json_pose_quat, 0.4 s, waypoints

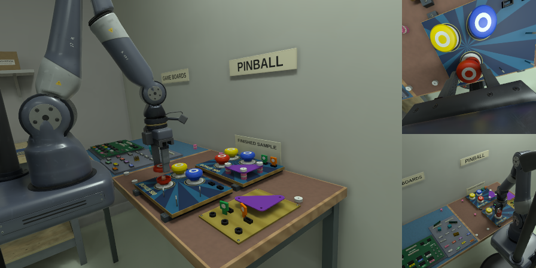R 318 -65 73, 0 1 -100, -2 -100 -1, 53. Base. Camera 12 -725 312, 56 80 -21, 80 -59 -9
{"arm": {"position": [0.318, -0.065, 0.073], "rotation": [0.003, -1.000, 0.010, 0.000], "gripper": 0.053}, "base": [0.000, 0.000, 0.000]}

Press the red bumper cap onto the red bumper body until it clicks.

{"arm": {"position": [0.317, -0.072, 0.063], "rotation": [-0.001, -1.000, 0.009, 0.001], "gripper": 0.043}}
